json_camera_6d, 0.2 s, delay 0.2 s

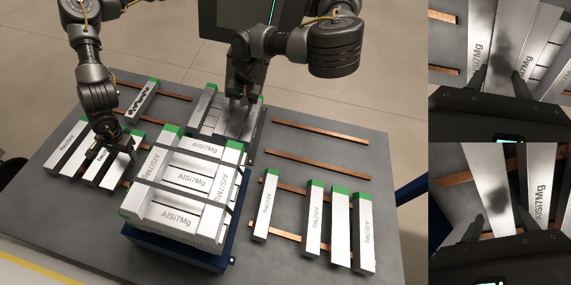R -318 48 850, -1 56 83, -96 -24 14, 70. L 96 -119 893, -2 56 83, -95 -26 15, 54. Base. Camera 788, 2 -56 -83
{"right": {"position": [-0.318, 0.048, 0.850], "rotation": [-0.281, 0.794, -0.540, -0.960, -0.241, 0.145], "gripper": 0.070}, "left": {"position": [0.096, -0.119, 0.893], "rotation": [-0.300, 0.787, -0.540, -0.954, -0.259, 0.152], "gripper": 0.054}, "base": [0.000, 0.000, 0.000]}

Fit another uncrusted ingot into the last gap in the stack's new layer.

{"right": {"position": [-0.318, 0.048, 0.849], "rotation": [-0.281, 0.793, -0.540, -0.960, -0.241, 0.145], "gripper": 0.015}, "left": {"position": [0.096, -0.119, 0.894], "rotation": [-0.300, 0.787, -0.539, -0.954, -0.258, 0.153], "gripper": 0.069}, "base": [0.000, 0.000, 0.000]}
